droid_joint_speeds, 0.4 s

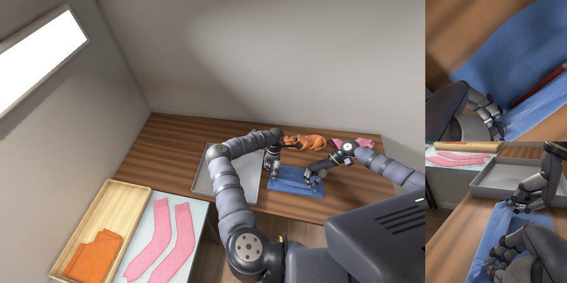R joints 65 24 -84 68 122 -72 -41, 467 -22 40, -58 7 -81, 12 99 0, 0, tips 17 47 121, 23 58 125, 5 54 123, -10 43 56, -22 42 51. L joints 83 28 -107 75 103 -81 39, 476 153 39, -82 5 -57, -57 7 82, 0, tips 19 -48 121, 24 -60 126, 7 -53 124, -10 -43 56, -22 -42 51. Torso joints 671. Base. Camera -27 213 972, 58 24 -78, 21 -97 -14

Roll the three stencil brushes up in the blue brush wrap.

[0.04, 0.00, -0.06, -0.02, 0.05, 0.02, -0.03, 1.00, -0.007, -0.046, 0.022, 0.004, 0.023, 0.012, 0.002, 0.023, 0.013, 0.001, -0.002, 0.009, 0.000, -0.002, 0.006, 0.00, -0.01, 0.00, -0.02, 0.00, 0.00, -0.01, 0.95, -0.010, 0.083, 0.036, 0.007, -0.041, 0.016, 0.002, -0.041, 0.019, 0.001, 0.004, 0.015, 0.001, 0.003, 0.016, -0.001, 0.000, 0.000, 0.000]
